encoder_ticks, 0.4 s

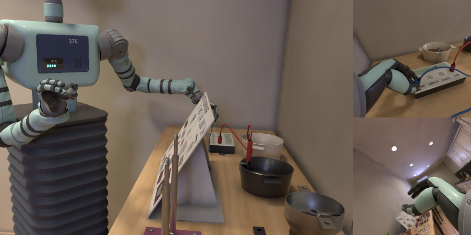R joints 4 -5 -15 117 -86 -37 151, 491 -177 317, 97 21 14, 11 -85 52, 26, tips 13 20 104, 18 59 106, 4 59 105. L joints -34 39 39 101 90 -52 33, 254 595 92, 47 -40 -79, -67 -74 -2, 10, tips 12 -26 105, 18 -49 105, 3 -48 106. Torso joints 353. Base. Camera 1208 -490 438, -72 66 -23, 67 74 4
2095,1986,1880,3375,1072,1628,3765,26,13,20,104,18,59,106,4,59,105,1658,2487,2497,3197,3073,1453,2429,10,12,-26,105,18,-49,105,3,-48,106,353,0,0,2048

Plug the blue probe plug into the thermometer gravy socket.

2095,1986,1880,3374,1072,1628,3765,26,13,20,104,18,59,106,4,59,105,1720,2452,2517,3116,3286,1444,2317,0,14,-40,100,18,-42,102,3,-42,103,353,0,0,2048
